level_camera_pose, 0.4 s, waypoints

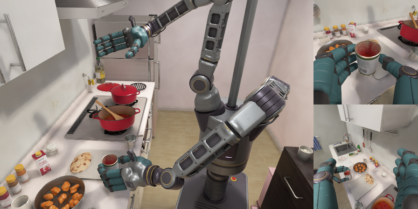R -226 302 1103, -61 23 -76, -78 2 63, 202, tips 0 -119 232, 37 116 235, 0 116 235, -37 116 235. L -220 770 733, -81 33 49, 52 0 86, 68, tips 0 55 232, 37 -38 234, 0 -41 234, -37 -40 235. Camera 1763, 0 49 87, 100 0 0
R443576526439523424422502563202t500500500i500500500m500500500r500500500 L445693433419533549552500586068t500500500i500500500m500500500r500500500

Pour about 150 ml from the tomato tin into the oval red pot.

L436682456425537555562510578053t500487498i500506499m500507498r500507499
